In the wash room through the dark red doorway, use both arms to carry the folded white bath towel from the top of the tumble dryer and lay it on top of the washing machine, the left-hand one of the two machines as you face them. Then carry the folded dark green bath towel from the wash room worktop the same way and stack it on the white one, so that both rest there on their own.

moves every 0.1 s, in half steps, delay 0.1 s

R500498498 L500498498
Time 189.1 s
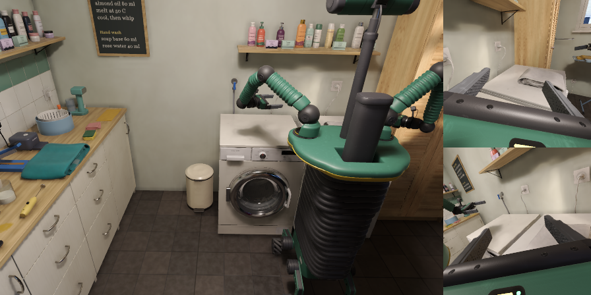C528 R733656652433507574574508566110e762575594 L594655704591508541538523410110e558592630

R502500508496500498500 L506500498496496502500
R506504526490502496500 L514504498488492504500
R510508544484504494500 L524506500482488506500
R508512558480504490500 L532510500476484508500
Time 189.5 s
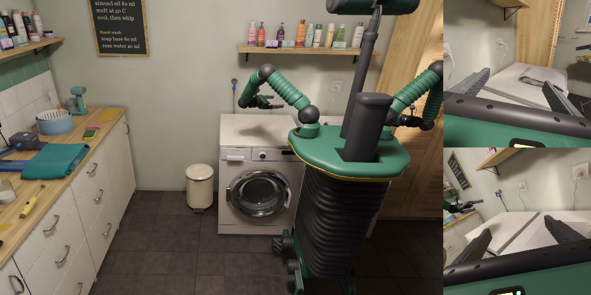C528 R734657656434512574575511565110e761574595 L596656704589512544541518411110e559589629

R500514566476504488500 L534514500472482510500
R490514570474506490500 L534514500470482512500
R480512568476506490500 L534514498470482512500
R472514566476506488500 L534514496472482510500
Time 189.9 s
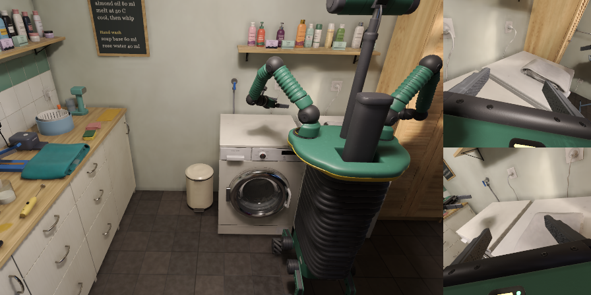C528 R733660671437529572577517561110e753569602 L604659704581528551552504415110e568579627

R462514564476506488500 L534514496472480510500
R454512560476506488500 L534514498472480510500
R448512554474506488500 L532512496472482510500
R442512546474506488500 L532512496470482512500
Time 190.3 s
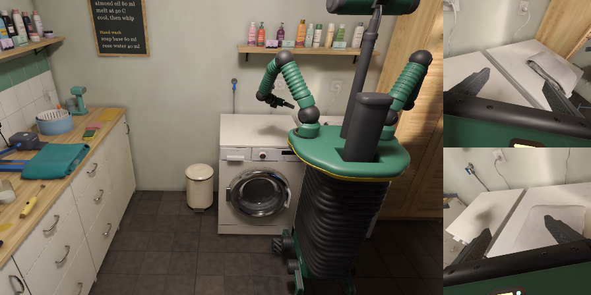C528 R724664686443549566581521554110e739563608 L612663704570547554565490425110e581569623

R436512534476506488500 L532514496470482512500
R436512524476506488500 L534514494472482510500
R438512518476506488500 L534514494472482510500
R442512514476504488500 L532512494472480510500
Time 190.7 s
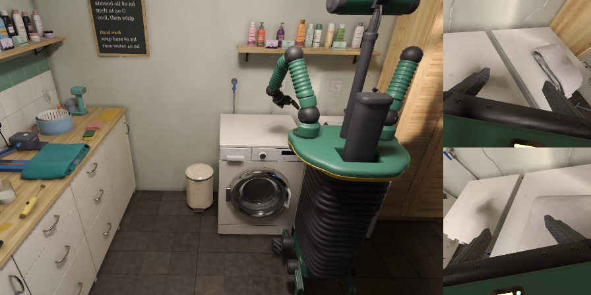C528 R712667692449563559585524548110e731561609 L618667703560561552575481436110e589564621

R448512518476504488500 L532512494472480510500
R454512524476504490500 L534512494470482512500
R462508530478504490500 L530510496474484510500
R474506530482504492500 L524506496480486508500
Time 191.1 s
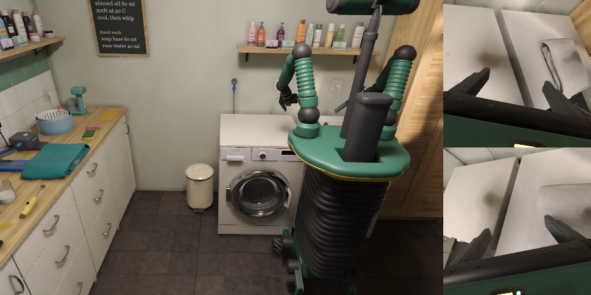C528 R701670697456576547588525541110e724560612 L625670703547576544584476452110e598561619

R484502520488504494500 L516504496486490506500
R494500506 L506500496
hold
hold
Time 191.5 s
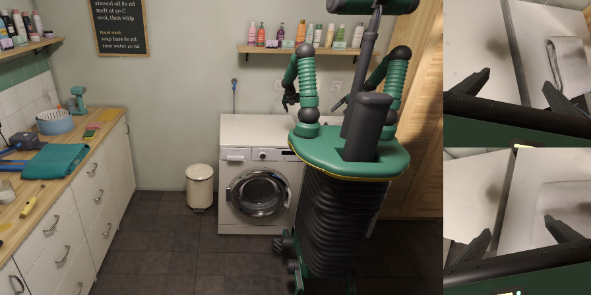C528 R698671701460581542589525537110e722561616 L628671702542581541588475459110e602560619

hold
hold
R500496498
R500496496 L502496496
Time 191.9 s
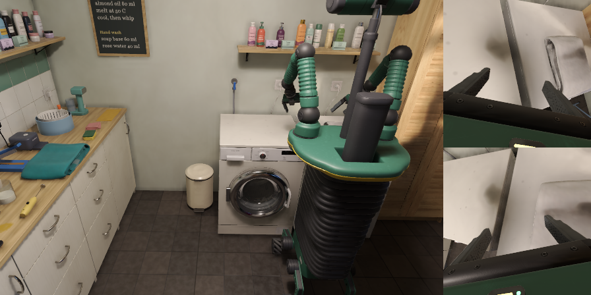C528 R698671701460581542589525537110e722561616 L628671702542581541588475459110e602560619

R500496494
L500496496
hold
hold
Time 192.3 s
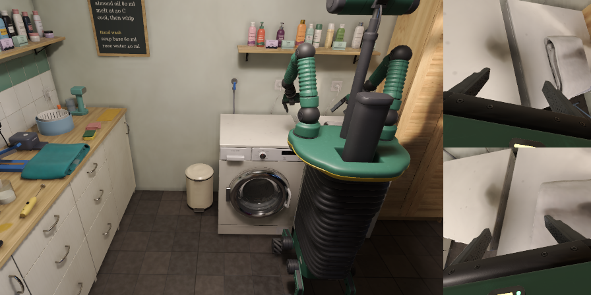C528 R698671701460581542589525537110e722560616 L628671702542581541588475459110e603560618

B500499500
B499493500
R500496498 B496481501
L508496496500500500500 B494468501
B492458501
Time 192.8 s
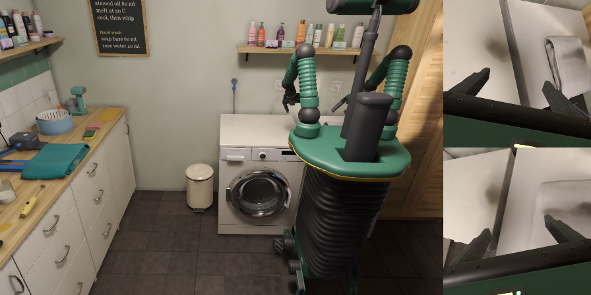C528 R701671700460582542590524537110e729561614 L631671701543581541588474459110e610560617

B491449502
B490443502
B489440502
B489440502
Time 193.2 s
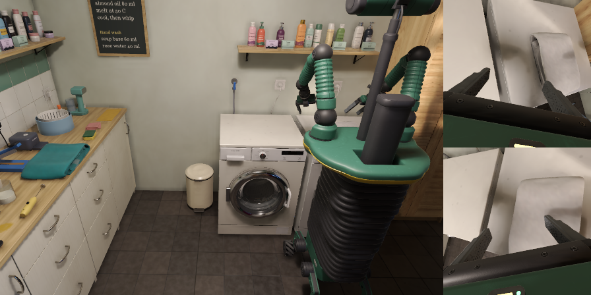C528 R723671696460581542589525538110e747561611 L653671696542581541588475460110e628560613

B489442502
B490446502
B492453502
B493462502
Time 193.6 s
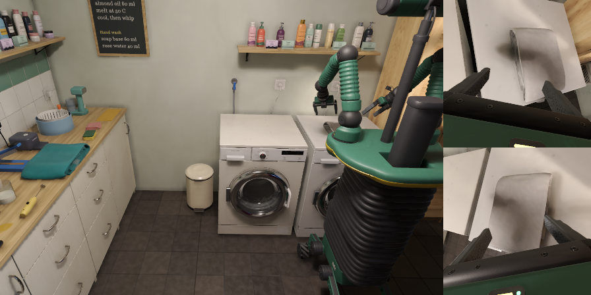C528 R751671690459581542589525538110e777560605 L681671690542581541588475460110e658560607

R492498500500500500500 B495473501
B497485500
hold
hold
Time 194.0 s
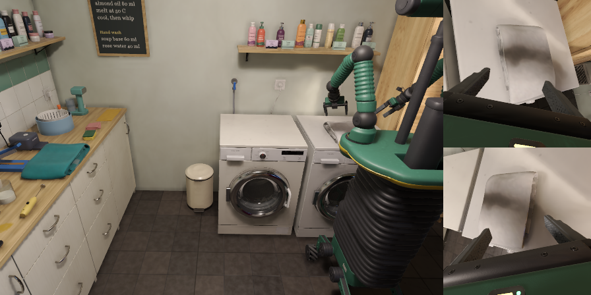C528 R762671688458581542589526539110e785560604 L692671688541581541588475461110e666560605

hold
hold
hold
hold
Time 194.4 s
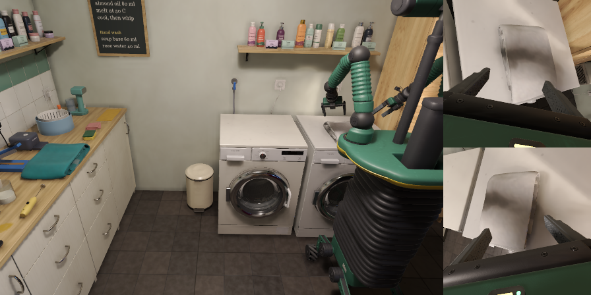C528 R759671689459581542589525539110e785561604 L689671689542581541588474461110e666560605

hold
hold
hold
hold
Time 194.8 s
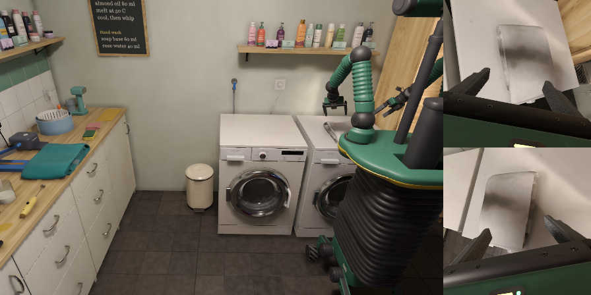C528 R761671688459581542589525539110e785561604 L690671689542581541588475460110e666560605

R496506508496504506500 L502506508496496494500
R494514520490506514500 L508514520490494486500
R490524534484508520500 L512524534484490480500
R488530542480512522497 L512530542480488476497
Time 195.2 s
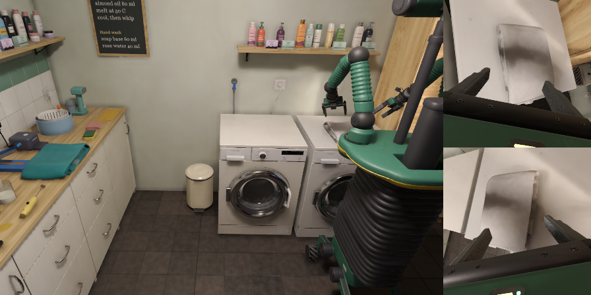C528 R759673690456580540588531536110e787563608 L691672691545580539588469464110e664562609

R486530544480512524500 L512532542480486474500
R486528542480512524500 L514530540482486474500
R486528540480514524500 L514528540482486476500
R486528540480514526500 L514526540480486476500
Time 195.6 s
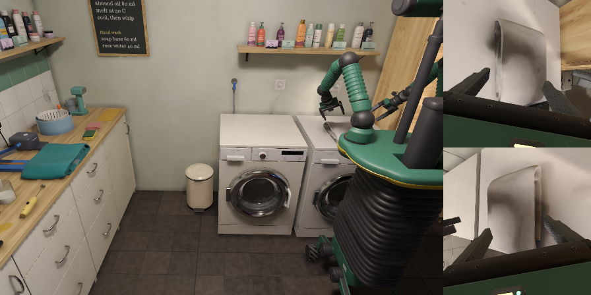C528 R757680700445577532583551522107e791572622 L694680700556577532583449478110e660571623

R488528540482514526500 L512528540480486474500
R490532538482512524495 L512534538482488474495
R490544530486510518500 L510544530488490480500
R492556522492506512495 L508556522492492488495
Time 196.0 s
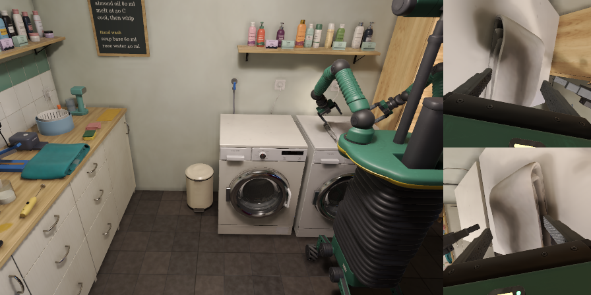C528 R754687709434570526574567505102e795585634 L697687709566570526573432495102e657584635

R494566512496504506500 L504566512
R498572504 L502572502500498498500
R500566498 L500566498
R500552498502500500500 L500552498
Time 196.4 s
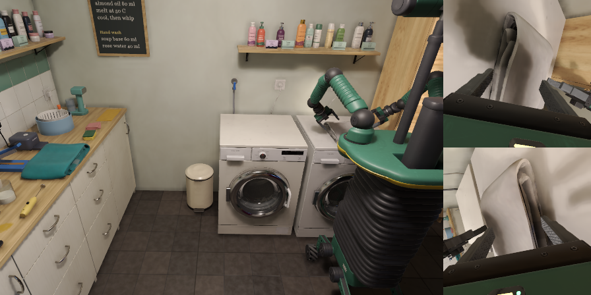C528 R753703713430567525570572500097e798601642 L698703712570567526569428500097e653599643

R500536498 L500536496
R500522496 L500522496
R502510496 L500510498
hold
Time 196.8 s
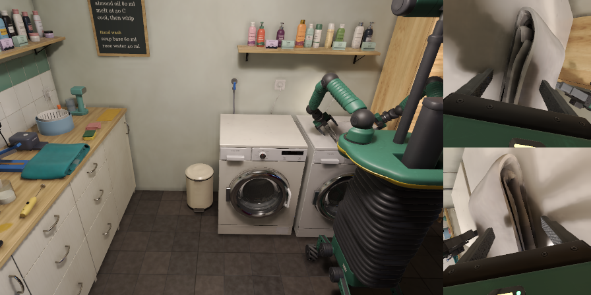C528 R753710713430567526569572501096e799605644 L698710712570567526569428500096e652604645

hold
R494502498498500500495 L506502500498500500495
R488500498498500500488 L512500500500500500488
R480498498 L520498500
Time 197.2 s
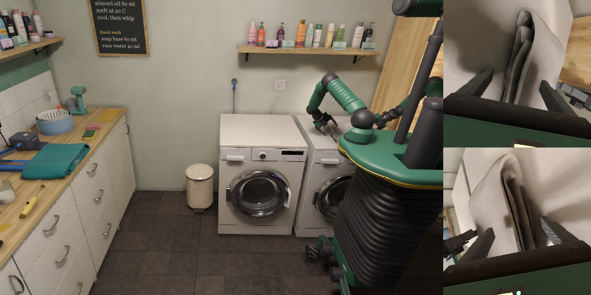C528 R753710713431567526570572501094e799605644 L698711712569567526570428500092e652604645

R480494498 L520492498
R478492496 L522492496500500500500
R480494496 L520494496
R476494496500500502497 L524496496500500498497
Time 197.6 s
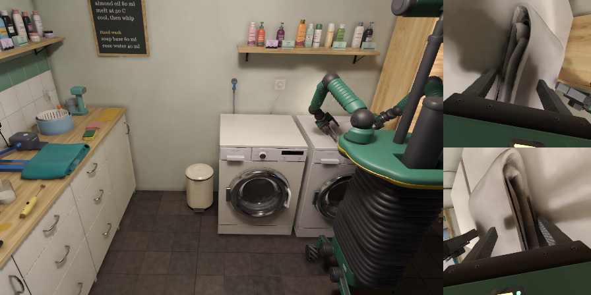C528 R749711713431568526570571500085e797604644 L702711713569568526570429501085e654603645

R474496496 L526496496
L526496496
L526496496500502494500
hold
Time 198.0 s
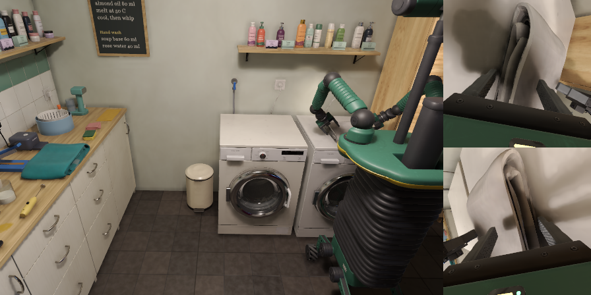C528 R749711713433569526572570500085e797603644 L702711713567569527571430501085e655602645

hold
R474482496 L526482496
R474466496 L524468496
R474448494 L522450496
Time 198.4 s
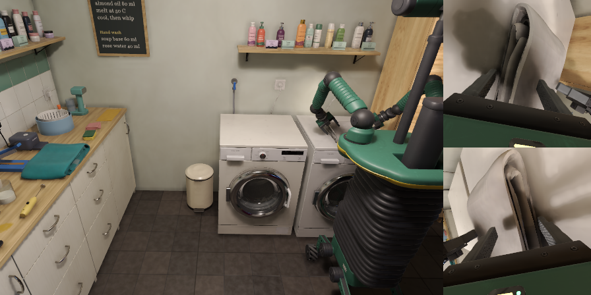C528 R749710713433569526572570500085e797603644 L702709713567569527572430501085e655601645

R472434492 L520434494
R466418492 L514418494
R460406494 L508406494
R454402494500498506500 L502400494
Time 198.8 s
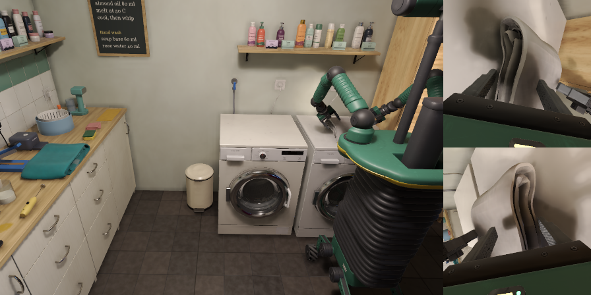C528 R748696713433569526572570499085e794594640 L701696713567569527572430501085e656593641

R450404494 L498404496500504492500
R450416492500498508500 L498418496
R454434492 L502436496
R462460494 L510462496
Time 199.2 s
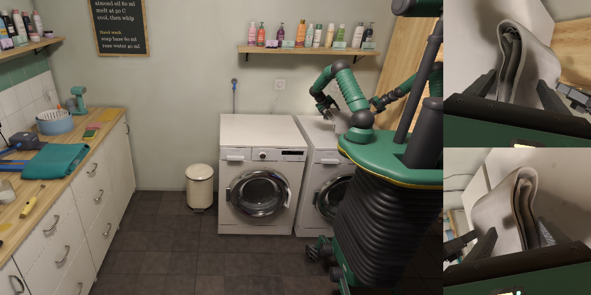C528 R742679713433570527572569499085e789582634 L696679713567569527571430500085e658583634

hold
hold
L526494496
hold
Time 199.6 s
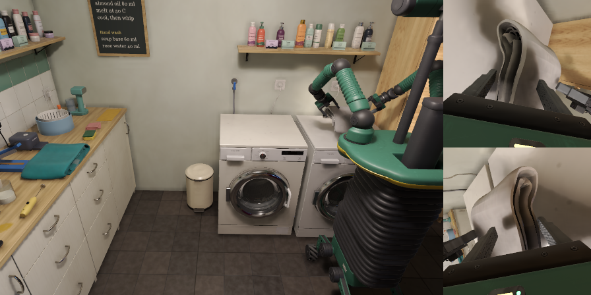C528 R741676713433569527572569499085e787580632 L694676713568569527571430500085e658581633

B500503500
B500510500
B500519500
B501527500
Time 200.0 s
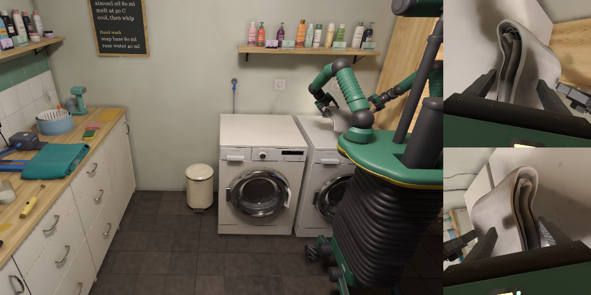C528 R740676713433569527571570499085e786580632 L693676713567569527572430500085e656581632

B501534500
B501540500
B501546501
B501551501
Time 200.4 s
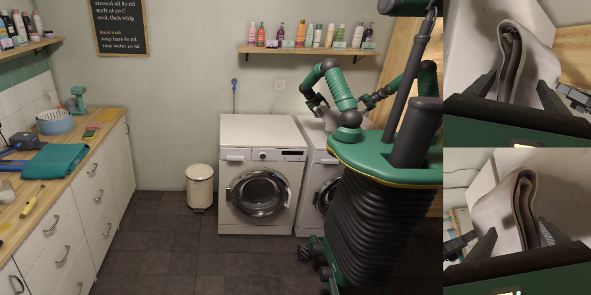C528 R720676714433569527572570499085e765580633 L673676714567569527571430500085e635581633

B501556500
B501560500
B501564501
B501567501
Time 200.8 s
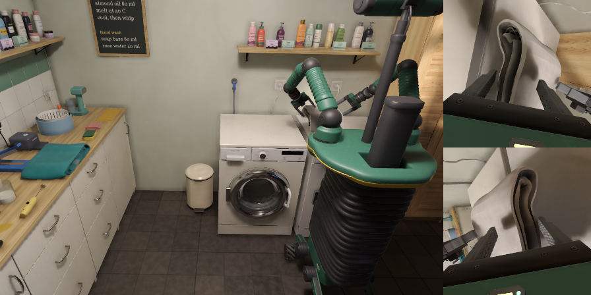C528 R693676714433569526572570500085e739580634 L646676714567569527572430500085e609581633

B501569501
B501569501
B501569500
B501569500
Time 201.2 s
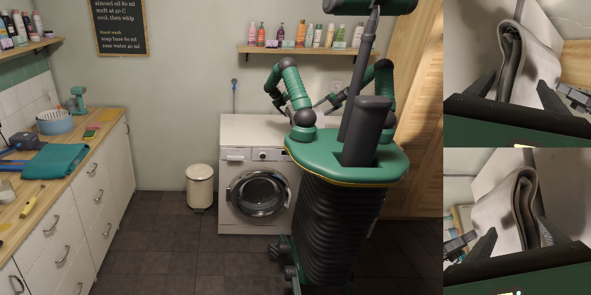C528 R665676715433569526572569500085e716580634 L618676714567569527571430501085e586581634

B501567501
B501564501
B501561501
B501558501
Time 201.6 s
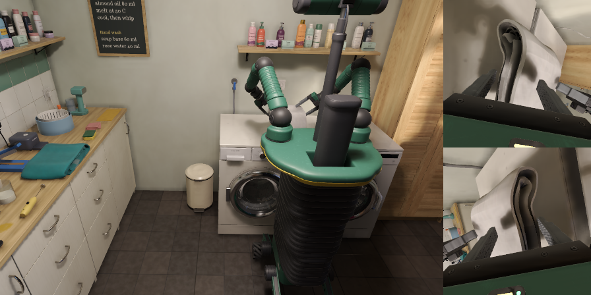C528 R635676715433569526572569500085e686580635 L588676715567569527571430501085e556581634

B501553500
B501547500
B501541501
B501534501
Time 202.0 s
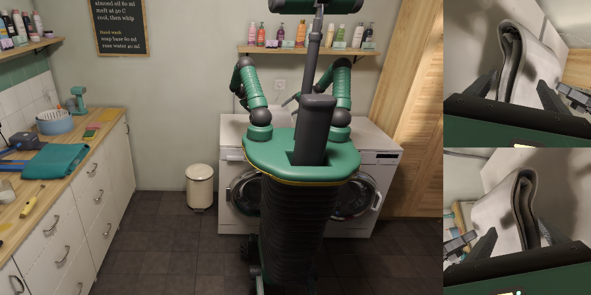C528 R609676716433570526572569500085e657580635 L562676715567569527571430501085e527581634

B501527500
B500520500
B500513500
B500506500
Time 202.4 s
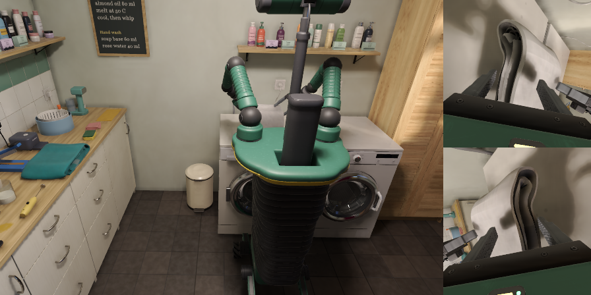C528 R600676716433570526572569500085e649581635 L553676715567569527571430501085e519581634

hold
hold
hold
hold
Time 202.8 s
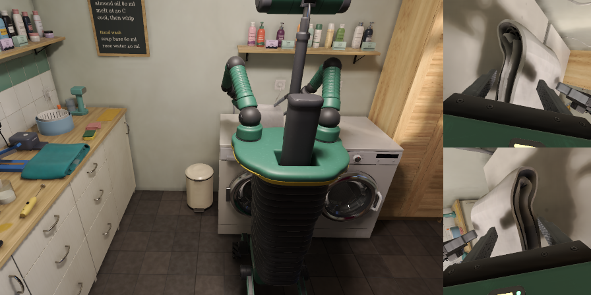C528 R601676716433569526572570500085e648581635 L554676715567569527572430501085e518581634

hold
R464500512 L512502514
R458512532 L506514534
R454534546 L502536548
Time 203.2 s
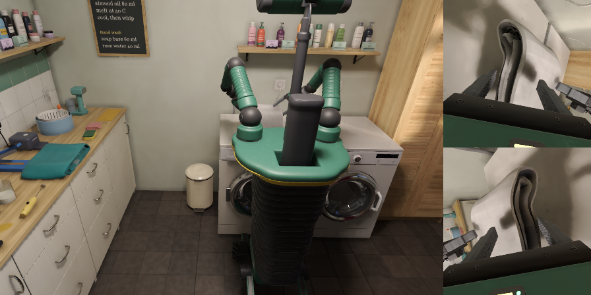C528 R599677718433569526572570500085e647582637 L552677718567569527571430501085e517582636

R456554548 L504554550
R462562530 L510564532
R470562510 L518564512500500494500
R474560496 L522562498
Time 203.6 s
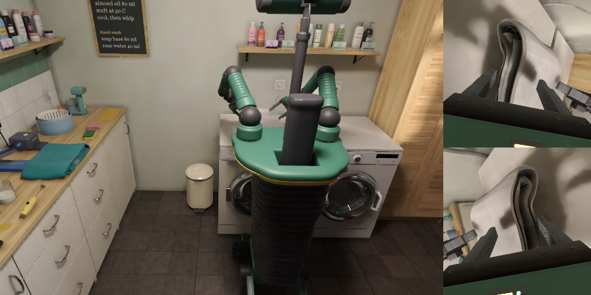C528 R595690727433570525572569500085e645594646 L549690727568569526571430501085e515596644

R478560490 L524560494
R478556492 L524556494
R478552494 L524552498
R478538496 L524538500
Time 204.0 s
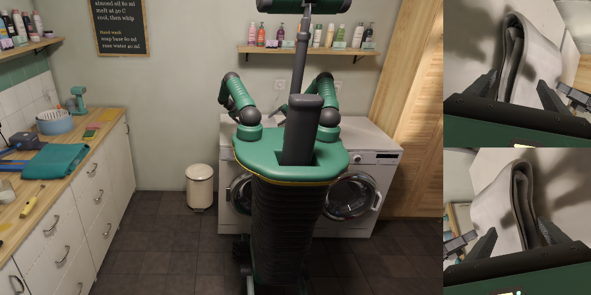C528 R595704727432569526571570501085e646603650 L549704726567569527571430500085e513605648

R478526494 L524528496
R478516492 L524518494
R478512492 L524510494
L524504496
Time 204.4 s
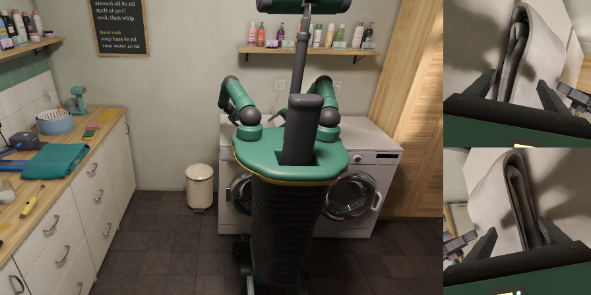C528 R595711727432569526572570500085e647609652 L549711726567569527572430501085e513611650

L524498498
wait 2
R484496496 L516496498
R492494496 L508496498
R504492496 L498494498
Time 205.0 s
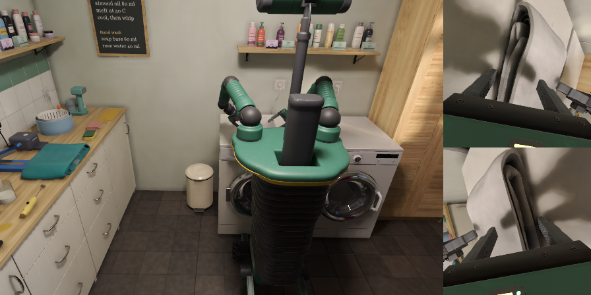C528 R595711727432569526571570500085e647610652 L548711727568569527571430501085e512612650

R516486496500498504510 L486488496500500496510
R522468496500500502511 L482468496500500498510
R520448496500500500517 L480448496500500500519
R512428496 L490428496
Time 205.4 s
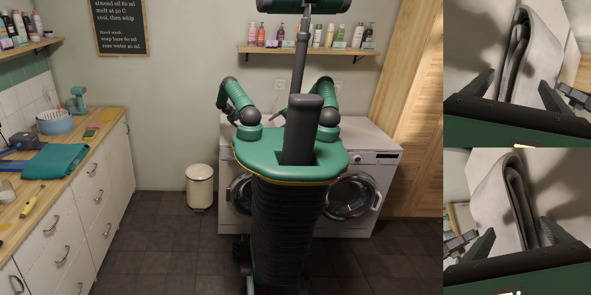C528 R598707727430567525570572500093e649606651 L546707727569567526569428501093e511609649

R504418496502500500511 L496416496502500500517
R504416492504496498500 L498416486502500504500
R508422486506492494500 L492422474504500508500
R512436480512486488500 L482436456508502514500
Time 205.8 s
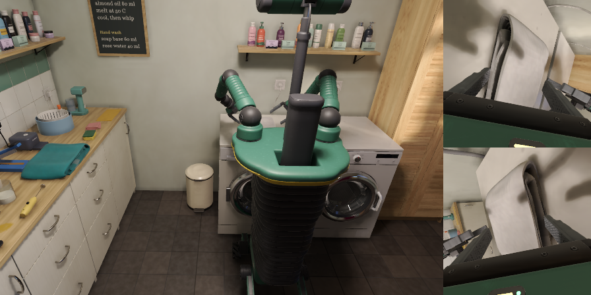C528 R599692726431568526570571502110e648597647 L544693726568568527570429500110e512599645

R518448474518480484500 L472448442512502520500
R520456472520478482500 L468456434514500522500
R522458470520478482500 L466458430514500524500
R524458470520476482500 L466458430512500524500
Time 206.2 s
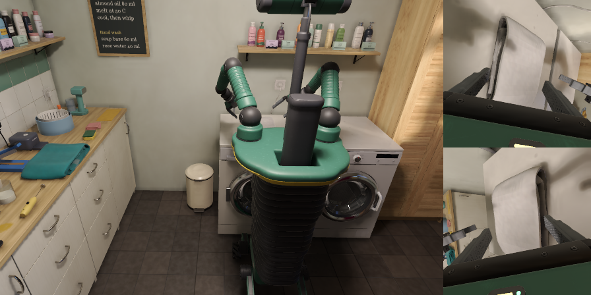C528 R603681722435572525576562519110e647586640 L539681715559574533579439495110e514581633

R524456470520476482500 L466458432512500524500
R522458472518478482500 L466458432512500524500
R522458472518478482500 L466458432512502524500
R524458470520478480500 L464458432514502524500
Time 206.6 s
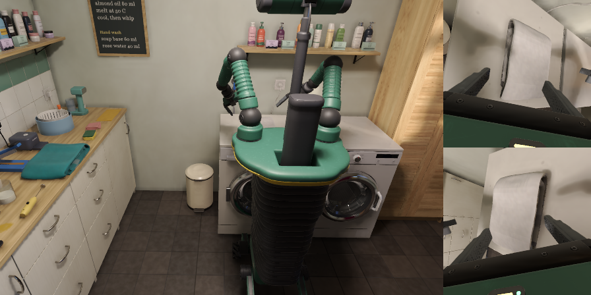C528 R608671715442577526579545542110e646575630 L530671699543579543590457490110e520563612

R524458472520478482500 L466458434514500522500
R518464476516482484500 L470464442510500520500
R514472480512486488500 L478472456508500516500
R508484490506492494500 L486484476
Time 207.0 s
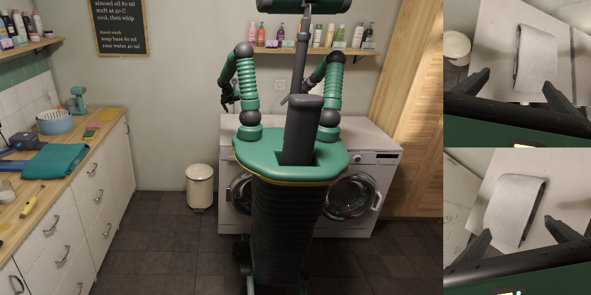C528 R612664710448580529576529557110e645569623 L524664687532581550595471486110e525558599

hold
hold
R500498500500500500500
hold
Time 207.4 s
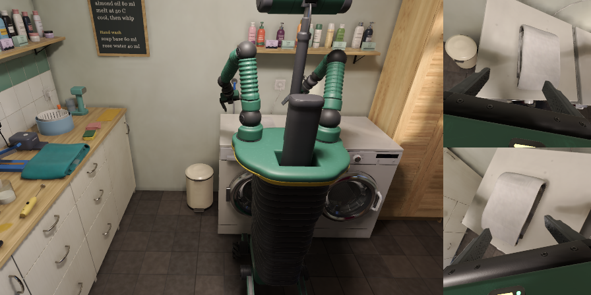C528 R613663709449581529575526561110e645568621 L522663684529581551596474486110e527556595

hold
hold
R502496496 L502494498
hold
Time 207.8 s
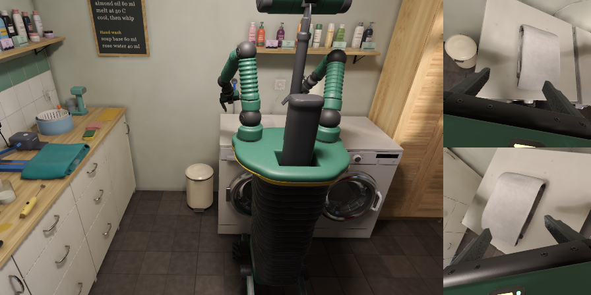C528 R613662709449581529575525561110e645568621 L522663684529581551596474486110e527556595

hold
hold
B500503503
B498511513
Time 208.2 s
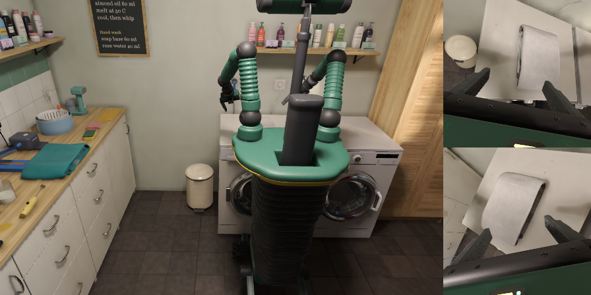C528 R613662709449581529575525561110e645568621 L522662684529581551596474486110e527556594

B496524526
B494536538
B492547549
L478502494 B490554557
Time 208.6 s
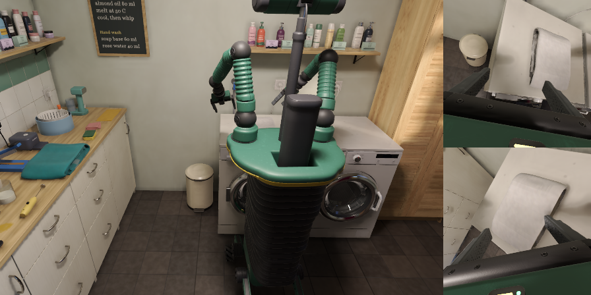C528 R583663709445580523567526569110e622567624 L496662674523581554597475497110e508557585

B489558562
B488560565
B488559565
B488555561
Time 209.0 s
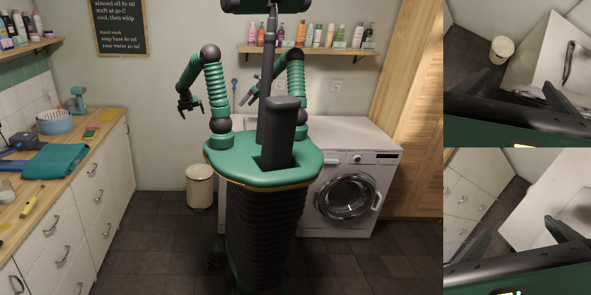C528 R532662700443581513555525580110e593567625 L452663651514581557596474514110e486556569

B490549554
B492541545
B495530534
B497519521
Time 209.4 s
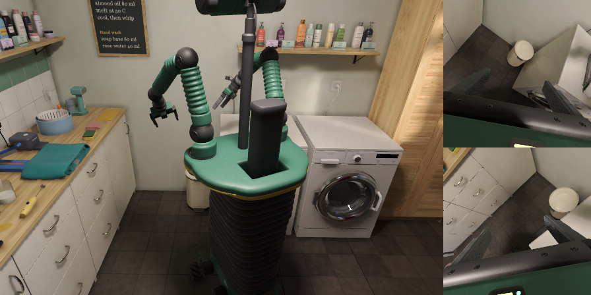C528 R488662684442581504541525588110e557568620 L417663621505580559592473529110e463556544

B500508509
B505507510
B513516523
B521528539
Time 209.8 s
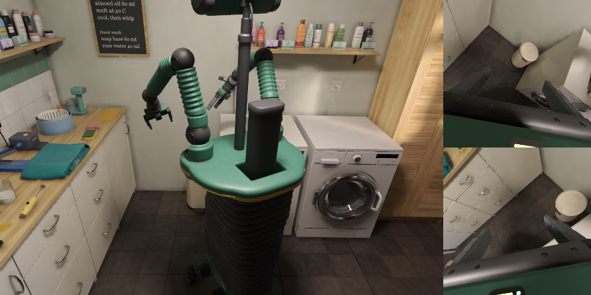C528 R482662683441581502537526589110e552568620 L414661618501581559591475532110e460556541

B528538551
B533545560
B535548565
R494494490 B534547565
